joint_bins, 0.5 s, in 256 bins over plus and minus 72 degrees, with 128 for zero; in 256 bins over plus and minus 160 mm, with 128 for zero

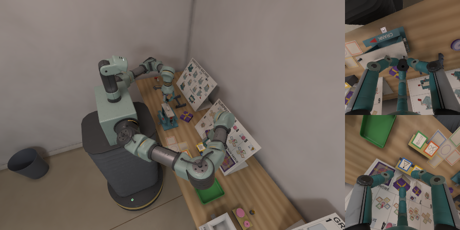R joints 119 58 -112 105 -110 108 99, 463 -339 220, 0 0 -100, 0 100 0, 44, tips 0 -30 146, 26 15 147, -26 15 147. L joints 83 37 -69 127 -135 136 140, 384 150 178, 0 0 -100, -19 98 0, 19, tips 0 19 145, 15 -8 145, -14 -8 145. Torso joints 385. Base. Camera 40 -667 1008, 29 60 -75, 92 -39 4

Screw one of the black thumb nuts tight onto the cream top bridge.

128 128 128 128 128 128 128 79 128 128 128 128 128 128 128 128 128 127 128 127 128 127 127 128 36 128 128 128 129 129 129 127 128 129 128 128 128 128
